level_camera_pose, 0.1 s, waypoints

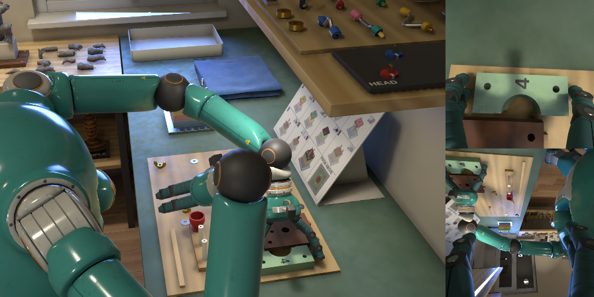R -31 545 753, -24 64 73, -95 1 -31, 126, tips 0 -75 146, 12 74 147, -12 74 147. L 136 846 921, 9 88 -47, -98 1 -19, 126, tips 0 81 143, 12 -80 144, -12 -79 143. Base. Camera 877, 0 52 86, 100 0 0
R492636438476564573405501469126t500500500i500500500m500500500 L534711480509588453402501481126t500500500i500500500m500500500 B500500500

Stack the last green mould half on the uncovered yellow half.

L534712480508588454402499481120t500490502i500512503m500509503
